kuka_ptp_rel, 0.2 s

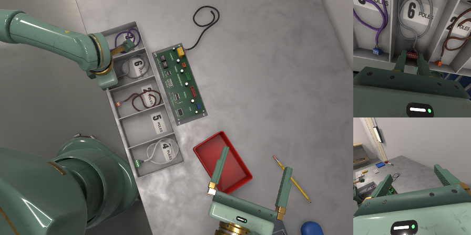R joints -2 55 43 137 -128 62 -14, 466 -380 321, 95 28 -14, 29 -95 13, 110. L joints 77 18 -76 97 112 -121 -98, 460 40 31, -2 -1 -100, -56 -83 2, 29. Torso joints 291. Camera 397 -238 870, 9 6 -99, 59 -81 1

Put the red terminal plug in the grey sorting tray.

L: PTP_REL {A1 -0.01, A2 -0.01, A3 0.02, A4 -0.02, A5 -0.05, A6 0.02, A7 -0.07}
L: GRIP(42.2)
